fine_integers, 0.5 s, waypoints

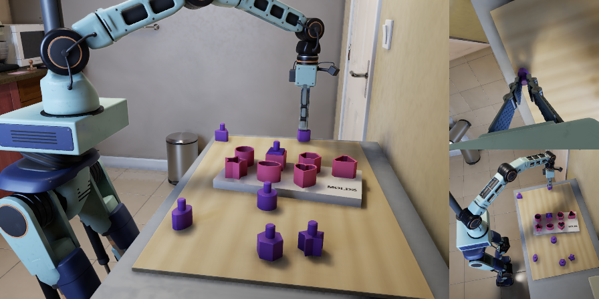R 601 350 932, 0 0 -100, -5 -100 0, 15. Base. Camera 592 -857 1251, -19 93 -33, 98 20 -1
60087,35011,93155,-31384,747,-4,1453,0,0,0

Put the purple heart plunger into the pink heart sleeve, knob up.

60248,29860,100115,-31387,-380,0,0,-12,-1,0
